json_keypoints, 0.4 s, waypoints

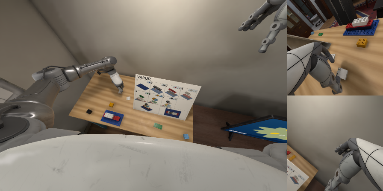R 510 -320 574, -1 -2 -100, 100 0 -1, 104, tips 9 -10 133, 25 112 135, 7 113 135, -11 113 131. L 579 263 54, -1 0 -100, 71 71 0, 28, tips 15 -20 122, 17 -81 123, 7 -47 80, -11 -43 71. Base. Head 6 60. Camera 152 6 764, 47 5 -88, 10 -100 0
{"right": {"points": [511.1, -318.4, 694.0, 448.4, -320.1, 574.4, 572.1, -320.2, 573.6], "thumb": [8.8, -10.0, 133.1], "index": [24.9, 112.3, 134.9], "middle": [6.5, 112.7, 135.3], "ring": [-11.4, 113.1, 131.3]}, "left": {"points": [580.3, 262.3, 174.4, 596.2, 279.8, 54.3, 562.1, 245.8, 54.6], "thumb": [14.7, -20.1, 122.1], "index": [16.8, -81.4, 123.0], "middle": [7.0, -47.4, 80.1], "ring": [-10.7, -43.1, 71.3]}, "base": [0.0, 0.0, 0.000], "head": [0.098, 1.050]}

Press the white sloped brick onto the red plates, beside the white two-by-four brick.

{"right": {"points": [511.0, -318.3, 694.1, 448.4, -320.0, 574.5, 572.1, -320.0, 573.7]}, "left": {"points": [581.3, 260.9, 175.1, 601.7, 273.4, 55.1, 558.7, 251.3, 55.2], "thumb": [14.6, -19.2, 122.2], "index": [16.0, -82.3, 123.0], "middle": [7.0, -47.4, 80.2], "ring": [-10.7, -43.1, 71.4]}, "base": [0.0, 0.1, 0.000]}
